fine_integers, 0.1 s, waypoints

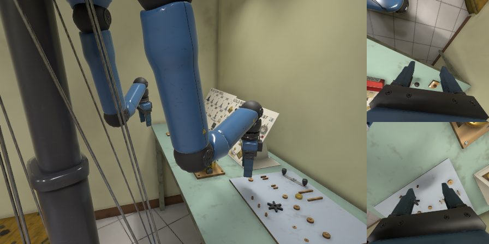R 462 -144 111, 0 0 -100, 75 66 0, 69. L 389 504 163, 11 10 -99, 2 99 10, 64. Base. Camera -166 -581 527, 58 76 -30, 79 -61 -3
46183,-14394,11133,-12977,-28545,-35,6918,38950,50418,16310,423,30327,1532,6424,0,0,0

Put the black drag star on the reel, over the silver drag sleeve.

46297,-19047,9608,-9956,-29844,56,6918,38978,50414,16248,420,30358,1540,6424,9,-46,3
